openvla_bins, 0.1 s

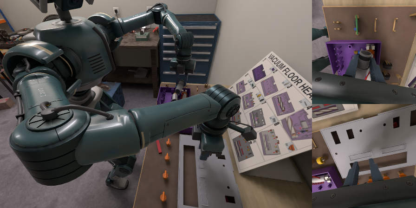R 150 151 444, 4 75 66, -15 66 -74, 27. L 131 -110 722, 5 75 66, 92 22 -31, 29. Base. Camera 507, -4 -75 -66

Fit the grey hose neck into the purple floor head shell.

128 128 128 128 128 128 63 119 132 124 127 106 108 46 128 128 128
